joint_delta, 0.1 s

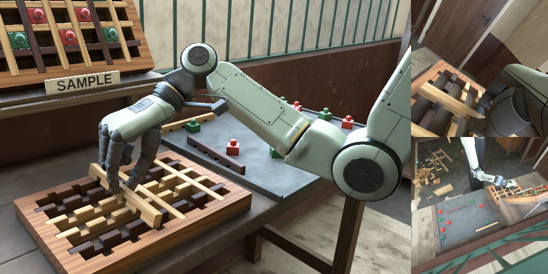R joints -51 11 106 48 -90 -56, 246 489 73, -13 24 -96, -48 84 27, 2, tips 19 40 149, 22 69 151, 8 53 78, -14 51 70. Torso joints 578. Base. Camera -332 433 393, 92 -14 -37, -15 -99 3

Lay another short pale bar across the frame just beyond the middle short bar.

R506494497503504489498t501508498i501492498m500500500r500500500 B500500500
